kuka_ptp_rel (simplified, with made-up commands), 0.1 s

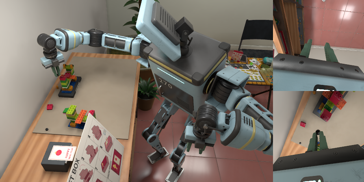R joints 115 65 -75 72 86 -108 -80, 512 -533 221, -1 1 -100, -100 5 1, 8. L joints 121 72 -81 134 105 -101 98, 340 301 203, 0 0 -100, -56 83 0, 40. Torso joints 445. Base. Camera 843 455 963, -52 -52 -68, -72 70 1

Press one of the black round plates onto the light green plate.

R: PTP_REL {A1 0.00, A2 0.11, A3 0.02, A4 0.14, A5 0.03, A6 -0.01, A7 0.03}
R: GRIP(5.4)
L: PTP_REL {A1 0.04, A2 0.03, A3 0.03, A4 0.11, A5 0.05, A6 -0.01, A7 0.08}
L: GRIP(39.1)
SET_base({forward 0.8, left 0.8, turn_left 2.86})
